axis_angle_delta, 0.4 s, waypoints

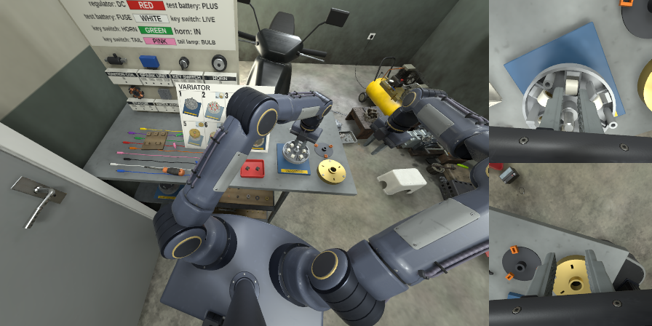R 566 -359 142, 0 1 -100, -82 -58 0, 34. L 543 -88 84, -1 0 -100, -29 -96 0, 17. Base. Head 17 59. Camera 39 18 676, 50 15 -85, 29 -96 0

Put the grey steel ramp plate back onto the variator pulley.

right position: 0.0 0.0 0.0; rotation: -1.00 0.07 -0.01 0.1
left position: 0.0 0.0 1.2; rotation: 0.32 -0.74 0.59 0.1; gripper: 1.7
base: 0.0 0.0 0.0
